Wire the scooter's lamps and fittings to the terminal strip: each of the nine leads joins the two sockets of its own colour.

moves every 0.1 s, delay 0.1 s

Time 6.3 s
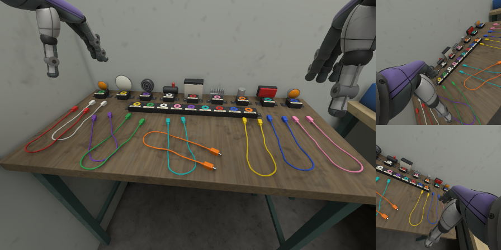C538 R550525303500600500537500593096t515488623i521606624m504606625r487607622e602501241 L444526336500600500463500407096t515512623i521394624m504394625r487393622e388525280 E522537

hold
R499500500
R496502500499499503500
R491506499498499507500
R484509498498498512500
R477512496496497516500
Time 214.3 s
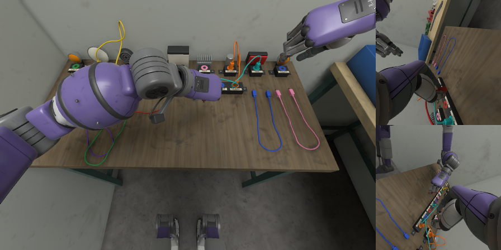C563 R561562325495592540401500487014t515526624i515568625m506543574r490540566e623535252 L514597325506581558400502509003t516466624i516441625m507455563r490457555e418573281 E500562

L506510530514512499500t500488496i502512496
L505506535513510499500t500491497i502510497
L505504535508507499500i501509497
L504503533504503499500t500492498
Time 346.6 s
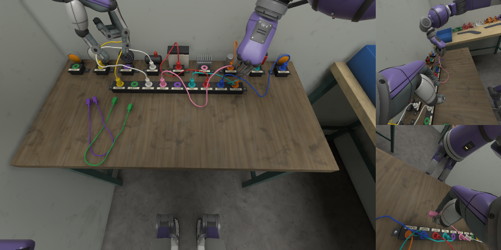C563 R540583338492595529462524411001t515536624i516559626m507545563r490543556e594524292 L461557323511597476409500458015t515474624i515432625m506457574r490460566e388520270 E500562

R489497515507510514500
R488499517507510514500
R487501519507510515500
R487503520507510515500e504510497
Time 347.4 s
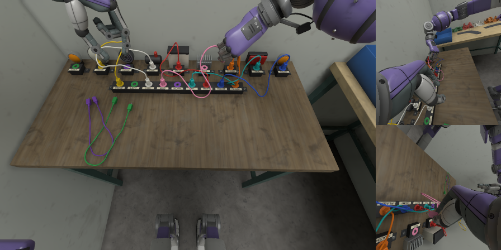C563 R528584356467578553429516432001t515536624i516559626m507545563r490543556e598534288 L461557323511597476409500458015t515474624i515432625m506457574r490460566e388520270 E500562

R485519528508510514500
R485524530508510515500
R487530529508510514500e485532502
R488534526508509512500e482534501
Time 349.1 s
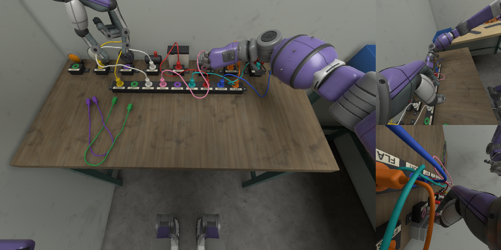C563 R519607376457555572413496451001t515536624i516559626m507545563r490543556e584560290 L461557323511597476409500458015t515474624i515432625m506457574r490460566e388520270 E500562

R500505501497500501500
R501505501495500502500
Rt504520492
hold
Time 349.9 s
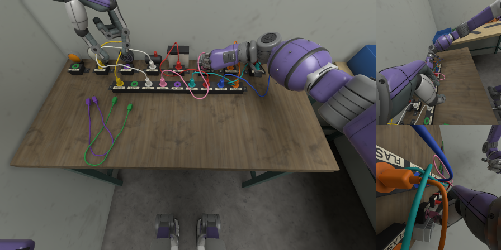C563 R519609377456557569413491451001t515536624i516559626m507545563r490543556e581562290 L461557323511597476409500458015t515474624i515432625m506457574r490460566e388520270 E500562

R501506500496500502500t506535482i507466482
R501507500496500502500t507535482i508465481
R501507501496500501500
R501508501495500501500
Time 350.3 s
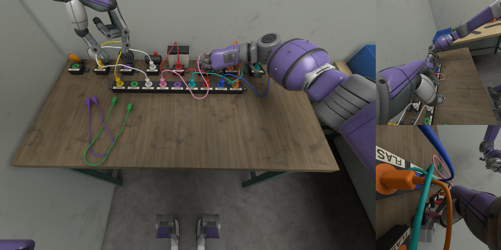C562 R520610377454558567413487452000t514537624i516559626m507545563r490543556e579562291 L461557323511597476409500458015t515474624i515432625m506457574r490460566e388520270 E500562

R502510501495500501500
R503511501495500501500
R503512502495500501500
R504511502495501501500
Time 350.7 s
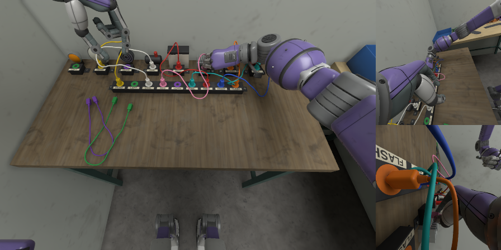C562 R520611377452561563414482452000t513538623i516559626m507545563r490543556e575562293 L461557323511597476409500458015t515474624i515432625m506457574r490460566e388520270 E500562

R505512502496501500500
R504512502497500499500
Rt508531484i508461479
hold
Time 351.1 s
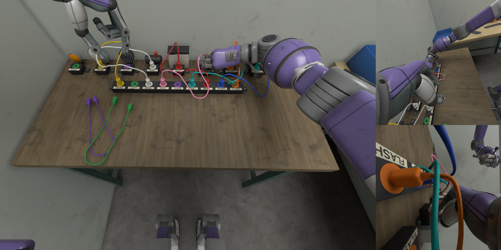C562 R520612378450562560415477453000t511541622i515562626m507545563r490543556e570561296 L461557323511597476409500458015t515474624i515432625m506457574r490460566e388520270 E500562

R503510501
hold
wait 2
Le500511501
Le500519502
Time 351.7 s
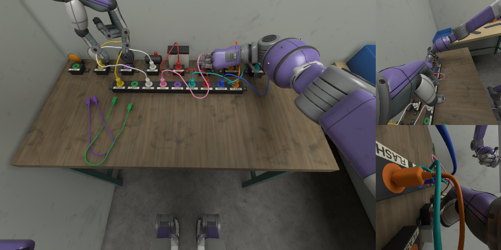C562 R520612378450563560415477453000t510542622i515563627m507545563r490543556e570561296 L461557323511597476409500458015t515474624i515432625m506457574r490460566e388520270 E500562

Le501523503
Le503522505
Le504522505
Le505522505
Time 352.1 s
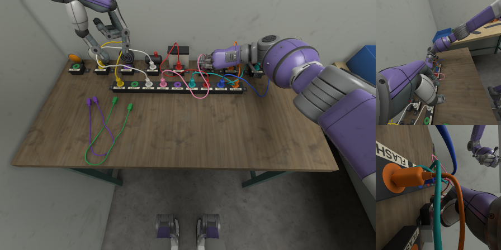C562 R521612378450563560415477453000t510543622i515564627m507545563r490543556e569561296 L461557323511597477409500458015t515474624i515432625m506457574r490460566e388529272 E500562

Le506523505
L501501502500500500500e507525505
Le509525506
Le511525507
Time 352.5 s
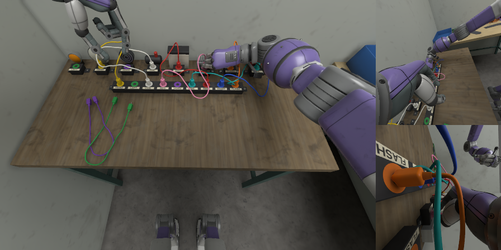C562 R521612378450563560415477453000t509543621i515564627m507545563r490543556e569561296 L461557323511597477409500458015t515474624i515432625m506457574r490460566e391539274 E500562

L501501501e513526507
Le515526507
Le518526508
Le516521507
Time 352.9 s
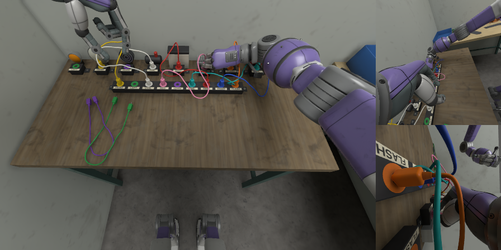C562 R521612378450563560415477453000t510543621i515564627m507545563r490543556e569561296 L461557323511597477409500458015t515474624i515432625m506457574r490460566e396550277 E500562

hold
hold
hold
R501503500 L500502514499499500500
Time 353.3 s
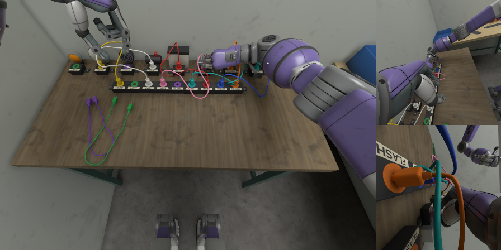C562 R521613378450563560415477453000t510543621i515564627m507545563r490543556e569561296 L461557323511597477409500458015t515474624i515432625m506457574r490460566e400555279 E500562

R499497499t507522490i506467486 L500503526499497500500
R499497499t502508497i502489497 L500504529497492498500
R500496498t499501499i499501500 L498504526495486496500
R502487497t499501499i499502500 L497504523495483496500
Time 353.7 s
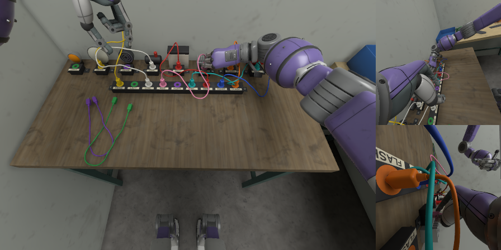C563 R520612377451564560414478454000t511541622i516563627m507545563r490543556e572561294 L461558331513596475412500453015t515474624i515432625m506457574r490460566e403554281 E500562

R504474496t499500499i499502500 L497504521495483496500
R508462492500501500500t500498500i500502500m500500501 L498505519495482495500
R510456488499502499500t502489501i500506499m500500502r500498505 L498505518496482495500
R512453485498504496500t504488502i500503499m500499507r500497506 L497505517496482495500
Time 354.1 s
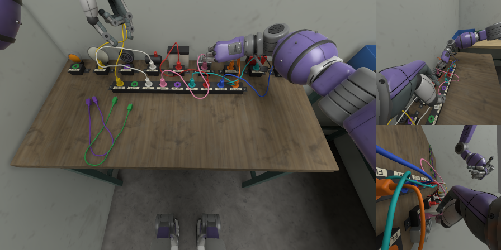C563 R522602375452564560414478454000t510540622i515565627m507545563r490543556e582559291 L461560340527592472427501432015t515474624i515432625m506457574r490460566e404555282 E500562

R514454481497506493500t504490502i500501499m500499505r500497507 L497506516497482495500
R517457476496507491500m500498505r500499505 L497506514497482495500
R519460472495509490500m499498504r500500504 L497505512498482495500
R522465469493510489500t501499500i500499500e532462479 L497506511498481496500
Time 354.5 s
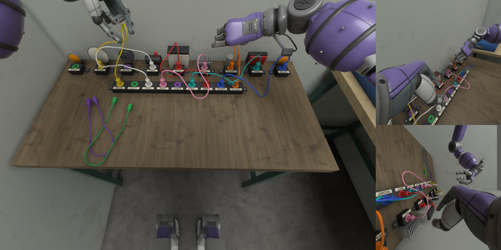C563 R529582368464570561408485463013t514528624i515568626m507543569r490540563e599548284 L460562348541588476448501415015t515474624i515432625m506457574r490460566e403558280 E500562

R524471466491510490500m500500502e528464477 L497507510499481496500
R526477464490509491500m500501502 L497507509499482496500
R527482462490508492500 L497507508499482496500
R528487461490507494500 L497507507500481496500
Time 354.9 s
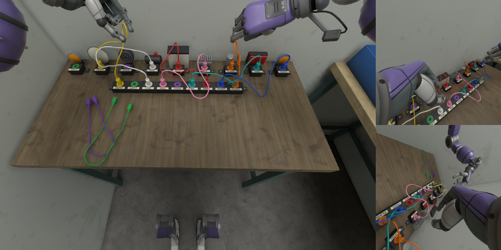C563 R540570353485581557403497478013t515527624i515568626m506542572r490540566e612533274 L459565352551585487473501404015t515474624i515432625m506457574r490460566e401561276 E500562

R529490460491505495500m500501501 L498507505500481496500
R530491459491503497500m500501501 L498508503500481497500
R529492460492502499500 L498508502500481497500
R524491467493500500500 L497508501500481497500
